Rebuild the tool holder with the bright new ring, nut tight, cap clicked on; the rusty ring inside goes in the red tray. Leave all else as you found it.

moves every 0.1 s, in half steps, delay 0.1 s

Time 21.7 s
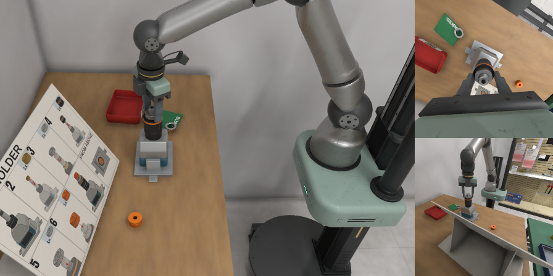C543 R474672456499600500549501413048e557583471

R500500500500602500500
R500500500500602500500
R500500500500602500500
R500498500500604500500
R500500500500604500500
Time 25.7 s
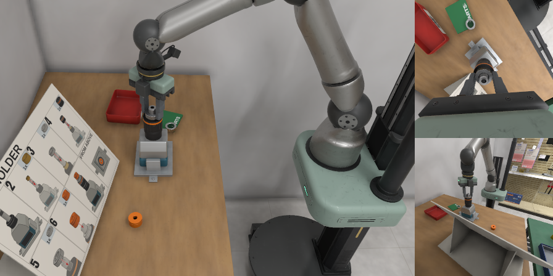C543 R474672456499600500589501455038e557584475

R500500500499394498500
R500500500499394498500
R500500500500404500500
R500500500499424498500
R500500500499452498500
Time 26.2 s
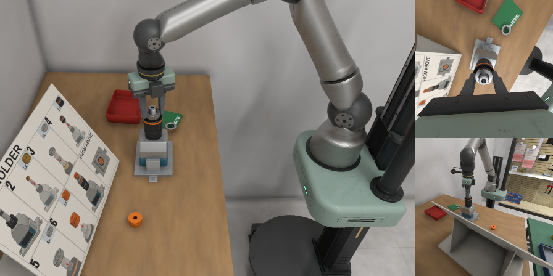C543 R474672456499600500586501550038e556587483

R500500500500480500500
hold
hold
R500500500500500500510
hold
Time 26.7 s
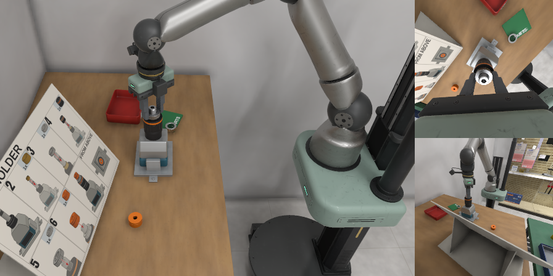C543 R474672456500600500573500568038e555587484

hold
hold
R500500500500524500500
R500500500500566500500
R499500498500594500500
R500500500500602500500
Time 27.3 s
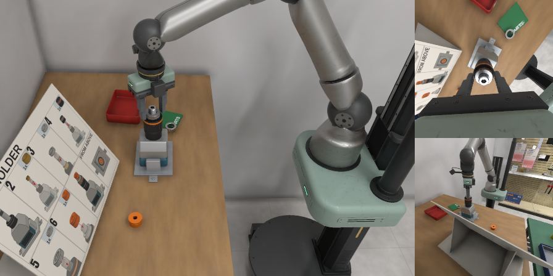C543 R474672456500600500587500549048e556587483

R501500502500602500500
R500500500500602500500
R500500500500602500500
R500500500502602499500
R500498500502602499500
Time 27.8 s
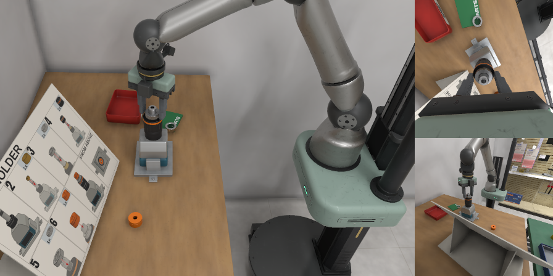C543 R474672456499600500589500455048e557584475

R500500500500602500500e501496485
R500500500500604500500
R500500500500604500500
R499500498500602500500
R501500502500602500500
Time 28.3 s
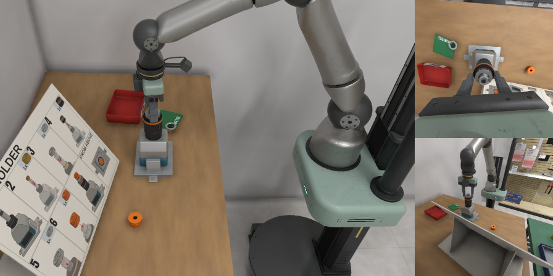C543 R474672456500600501512501401048e558583469

R501500502500602500500
R500500500500602500500
R500500500500602500500
R500500500500604500500
R500500500500604500500
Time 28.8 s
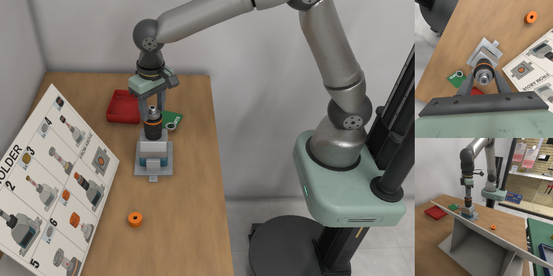C543 R474672456500600500425500434048e558582463

R500500500500602500500
R500500500500602500500
R500500500500602500500
R500500500500602500500e499500487
R500500500502602499500
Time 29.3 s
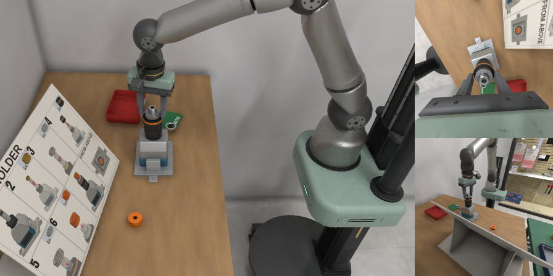C543 R474672456500600500404500526048e558582458

R500500500502580499500
R499500498500538500500
hold
hold
R500500500500500500460
